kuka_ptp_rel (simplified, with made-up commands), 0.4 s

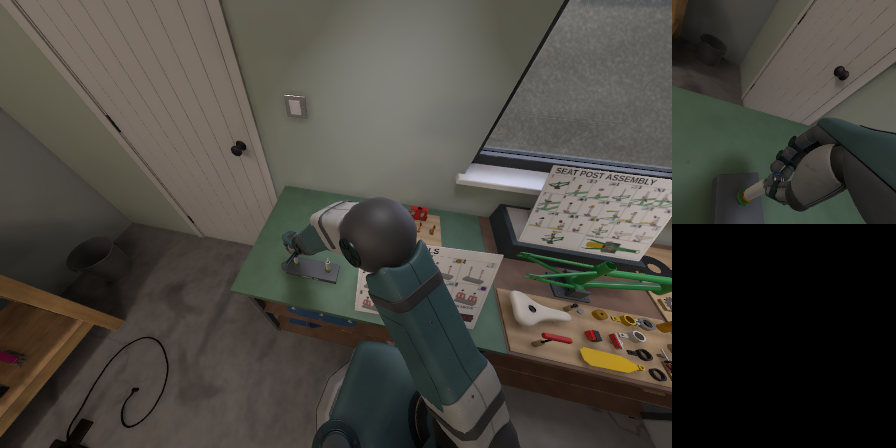R joints -61 43 105 -7 0, 335 531 132, 2 3 -100, 48 88 3, 10, tips 15 34 124, 23 59 125, 7 60 125. Torso joints 713. Base. Head 25 52. Camera 8 205 858, 56 26 -79, 42 -91 0

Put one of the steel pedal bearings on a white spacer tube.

PTP_REL {A1 0.02, A2 0.70, A3 -0.28, A4 -0.42, A5 -0.01}
GRIP(0.0)
